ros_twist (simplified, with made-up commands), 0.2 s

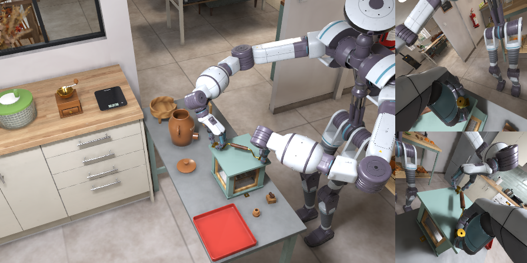R 738 -82 225, 0 1 -100, -41 91 1, 18, tips 23 38 153, 34 76 154, 9 76 155. L 565 93 225, 1 0 -100, 55 83 1, 35, tips 21 -31 153, 34 -85 154, 9 -86 154. Base. Camera 1320 1166 1514, -27 -70 -66, -93 37 -1

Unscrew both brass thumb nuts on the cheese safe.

right_twist: {linear: {x: 0.007, y: 0.002, z: 0.003}, angular: {x: 0.01, y: -0.01, z: 2.05}}
right_gripper: {position: 0.003}
right_thumb: {thumb_x: 0.000, thumb_y: 0.000, thumb_z: 0.000}
right_index: {index_x: 0.000, index_y: 0.000, index_z: 0.000}
right_middle: {middle_x: 0.000, middle_y: 0.000, middle_z: 0.000}
left_twist: {linear: {x: 0.000, y: -0.003, z: -0.002}, angular: {x: 0.00, y: 0.02, z: -2.06}}
left_gripper: {position: 0.034}
left_thumb: {thumb_x: 0.000, thumb_y: 0.000, thumb_z: 0.000}
left_index: {index_x: 0.000, index_y: 0.000, index_z: 0.000}
left_middle: {middle_x: 0.000, middle_y: 0.005, middle_z: 0.000}
cmd_vel: {linear: {x: 0.000, y: 0.000}, angular: {z: 0.00}}
